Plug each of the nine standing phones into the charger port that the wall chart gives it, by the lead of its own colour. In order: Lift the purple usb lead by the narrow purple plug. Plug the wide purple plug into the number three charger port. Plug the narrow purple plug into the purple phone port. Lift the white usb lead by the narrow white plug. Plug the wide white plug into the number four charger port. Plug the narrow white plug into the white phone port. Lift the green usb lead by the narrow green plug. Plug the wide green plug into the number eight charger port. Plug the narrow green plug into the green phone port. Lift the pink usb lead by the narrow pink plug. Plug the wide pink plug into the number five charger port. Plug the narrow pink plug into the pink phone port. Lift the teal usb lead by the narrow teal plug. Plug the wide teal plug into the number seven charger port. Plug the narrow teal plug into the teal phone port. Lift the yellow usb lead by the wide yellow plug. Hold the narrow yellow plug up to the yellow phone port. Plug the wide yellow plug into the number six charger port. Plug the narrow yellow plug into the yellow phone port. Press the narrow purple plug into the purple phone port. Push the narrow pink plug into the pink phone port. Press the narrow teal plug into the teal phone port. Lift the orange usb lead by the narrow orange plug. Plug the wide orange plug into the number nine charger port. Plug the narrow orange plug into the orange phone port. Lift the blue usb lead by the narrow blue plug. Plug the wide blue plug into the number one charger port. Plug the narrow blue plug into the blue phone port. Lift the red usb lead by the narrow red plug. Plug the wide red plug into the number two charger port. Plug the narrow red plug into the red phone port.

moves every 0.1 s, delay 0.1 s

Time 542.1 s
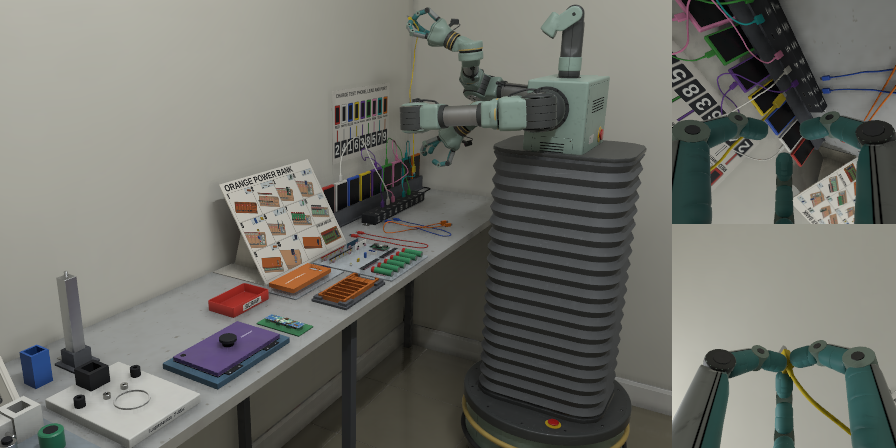C517 R563494826424458550465591523009t500494633i513508633m486508633e630552852 L579609813439569540557573462035t500526633i522487632m478487632e559565748

hold
hold
hold
hold
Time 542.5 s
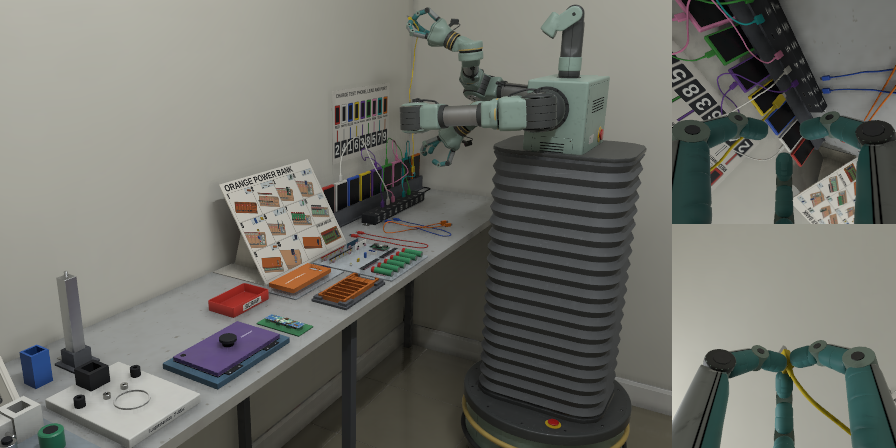C517 R563494826424458550465591523009t500494633i513508633m486508633e630552852 L579609813439569540557573462035t500526633i522487632m478487632e559565748

hold
hold
L495507506503498501500
L488515512506497502500
L483522516508495502500
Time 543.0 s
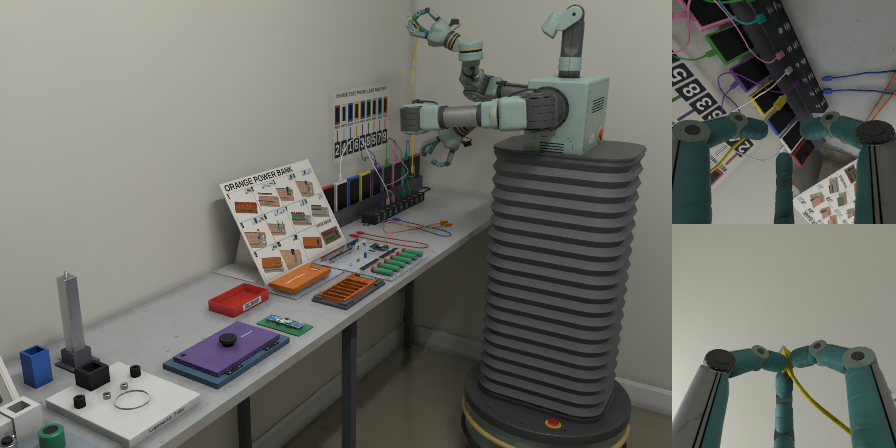C517 R563493825424458550465591523009t500494633i513508633m486508633e630552852 L578611815438567541557574465035t500526633i522487632m478487632e560570748

L482523517509495502500
L482523517510496502500
L484522516509496502500
L489515510506498502500
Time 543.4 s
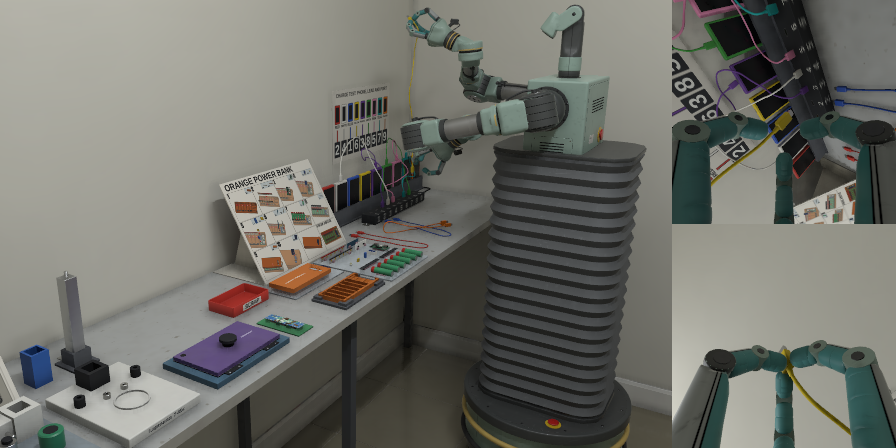C517 R563494826424458550465591523009t500494633i513508633m486508633e630552852 L571619822434561544557579477035t500526633i522487632m478487632e561582745

L496506505
Rt500516486i475486474m523486478
L502498499501500500500
hold
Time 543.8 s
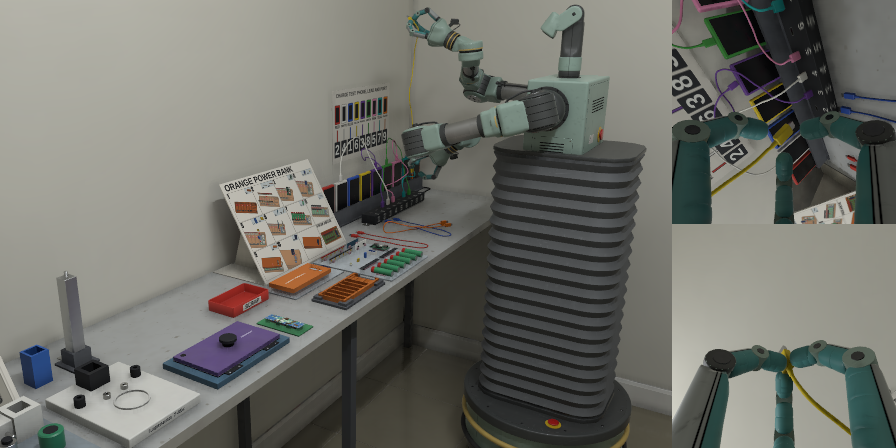C517 R563494826424458550465591523009t500494633i513508633m486508633e630552852 L569621823433559545557580479035t500526633i522487632m478487632e562584745

L501499499
hold
hold
L496501499496506499500
L492502499494511497500
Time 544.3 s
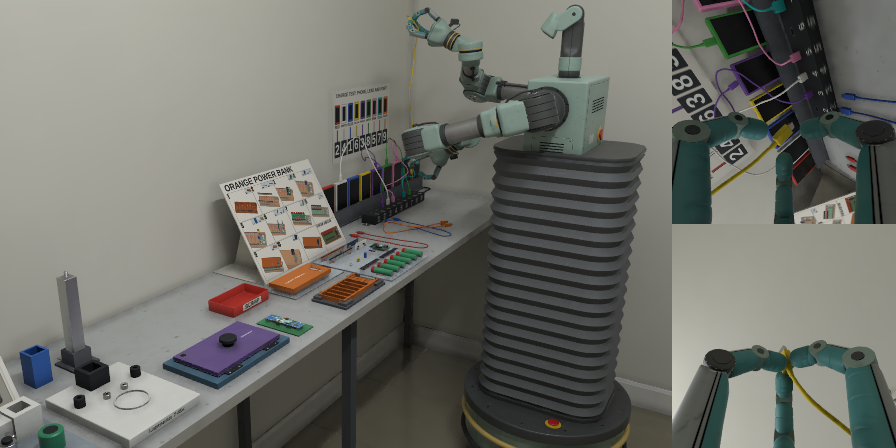C517 R563494826424458550465591523009t500494633i513508633m486508633e630552852 L569622823434560546557579478035t500526633i522487632m478487632e561583744

L492501499494510498500
hold
L500499499
hold
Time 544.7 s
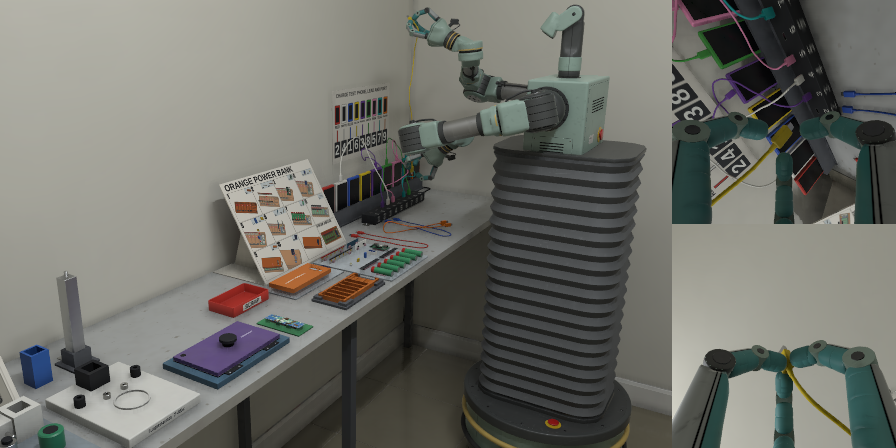C517 R563494825424458550465591523009t500494633i513508633m486508633e630552852 L567623823440563548556577469035t500526633i522487632m478487632e559580741

hold
L499498501500500499500t500497499i498501499m502501499
L497498502499499499500t500494498i494503497m506503497
Lt500494500i496502500m504502500
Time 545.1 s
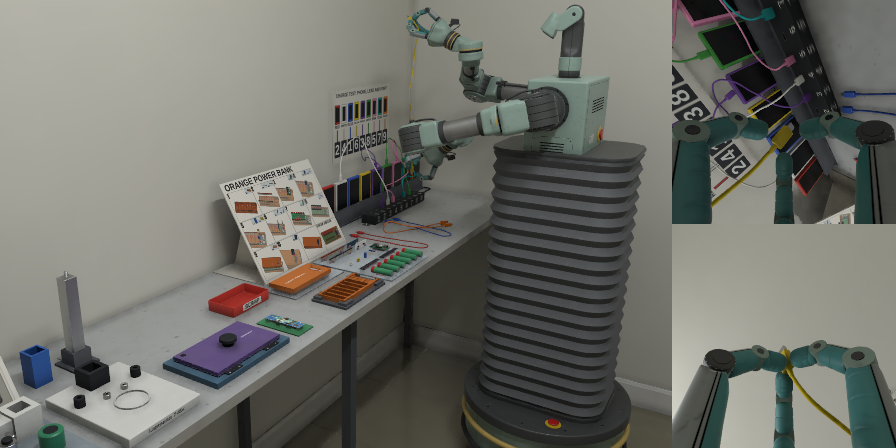C517 R563494826424458550465591523009t500494633i513508633m486508633e630552852 L566623824440564548556576469031t500523632i521488631m479488632e558580741

Li497502501m503502501
Lt500498501i498501502m502501502
Lt500498501i497502501m503502501
Lt500499500i498501500m502501500
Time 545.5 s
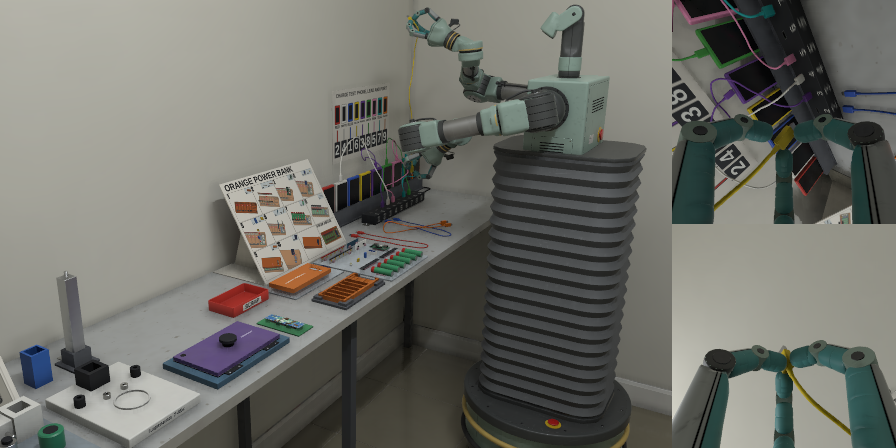C517 R563494826424458550465591523009t500494633i513508633m486508633e630552852 L566622824440564547557576468023t500519633i517490633m483490633e559580741

Lt500494496i491505494m509505494
Lt500498500i498501500m502501500
Lt500496497i494504496m507504496
Lt500493496i489506493m511506493
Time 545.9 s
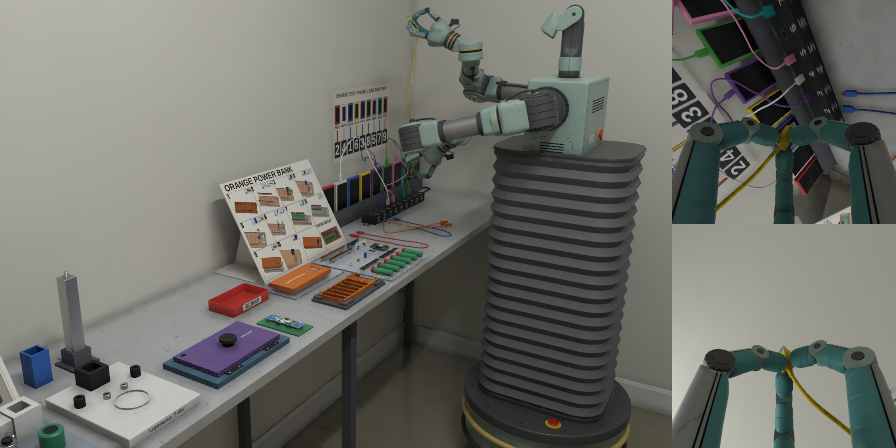C517 R563494825424458550465591523009t500494633i513508633m486508633e630552852 L566622824440564547557576469014t500516631i513493631m487493631e559580741

Lt500501502i501499502m499499502
Lt500503503i503497503m497497503
Lt500505504i503496503m496495503
Lt500502501i502497502m497496502
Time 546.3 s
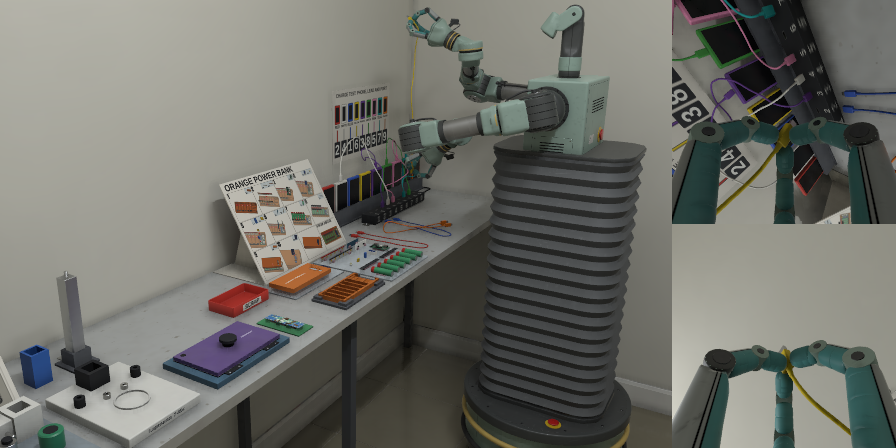C517 R563494826424458550465591523009t500494633i513508633m486508633e630552852 L566622824440564547557576469016t500516633i514492633m486492633e559580741

Li500499500m499499500
Li500501500
Lm501501499
hold
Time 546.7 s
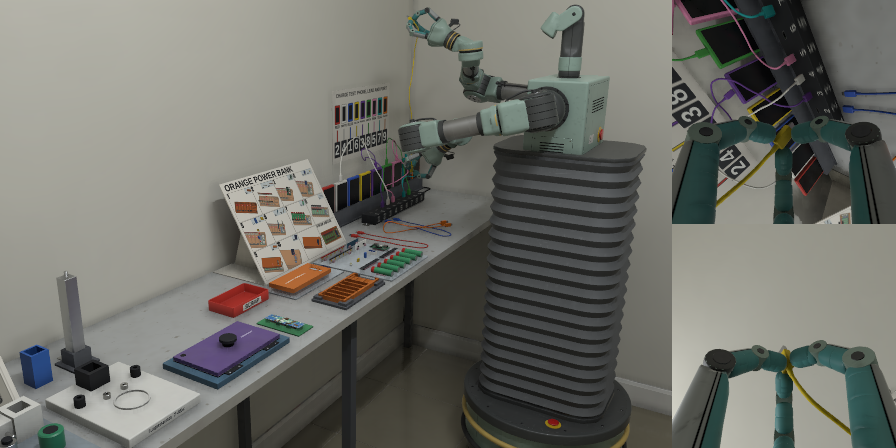C517 R563494826424458550465591523009t500494633i513508633m486508633e630552852 L566622824440564547557576469018t500517633i515491633m485491633e559580741

Lm501501500
hold
hold
L499499501
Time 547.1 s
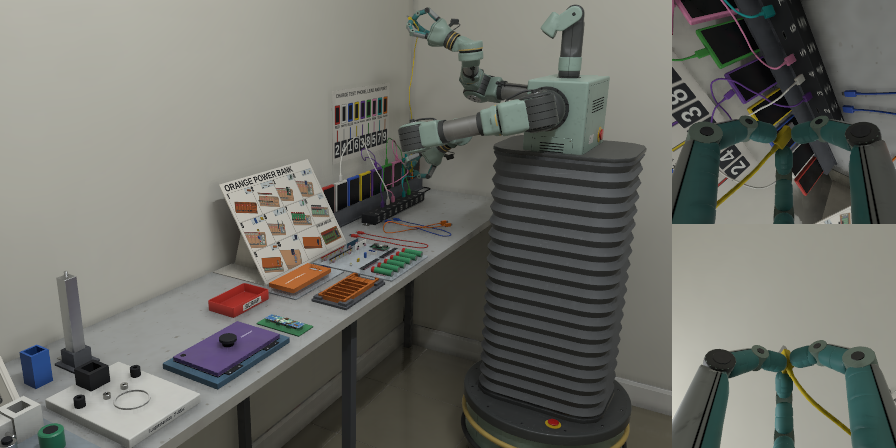C517 R563494826424458550465591523009t500494633i513508633m486508633e630552852 L566622824440564547557576469017t500517633i515492633m486492633e559580741

L498499502
hold
hold
hold
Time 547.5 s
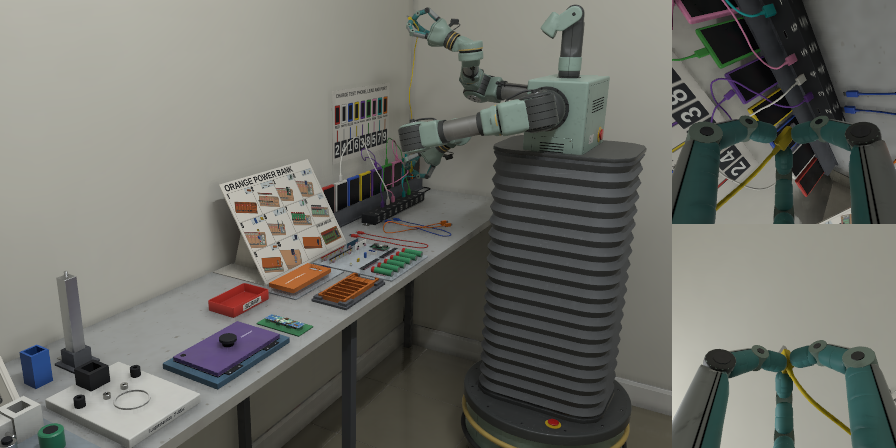C517 R563494826424458550465591523009t500494633i513508633m486508633e630552852 L565623825440564547557576469017t500517633i515492633m486492633e559580741

Lt500496500i496502500m504502500
Lt500495500i495502500
Lt500495500i495502500m504503500
Lt500495500i500500499m500500499
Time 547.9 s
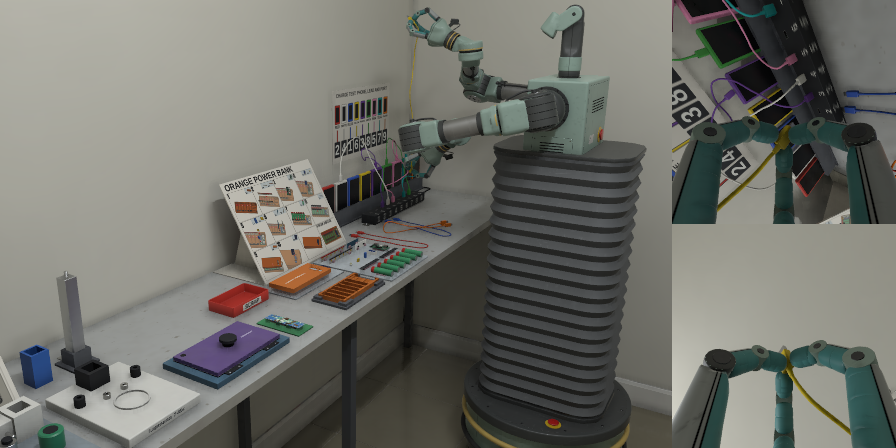C517 R563494826424458550465591523009t500494633i513508633m486508633e630552852 L565623825440564547557576469012t500513633i513493634m487493634e559580741

Lt500500499i498501499m502500499
Lt500494495i489506491m511505492
Lt500489490i480511483m519510484
Lt500484487i475513477m524513478
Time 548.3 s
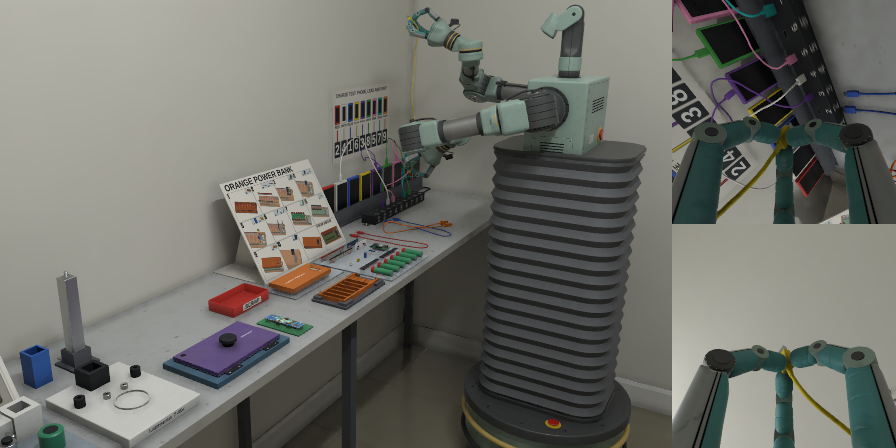C517 R563494826424458550465591523009t500494633i513508633m486508633e630552852 L565623825440564547557576469007t500510631i512495632m489495632e559580741

Lt500485489i476512479
Lm523512480
Lt500486489
Li476512478m523512479
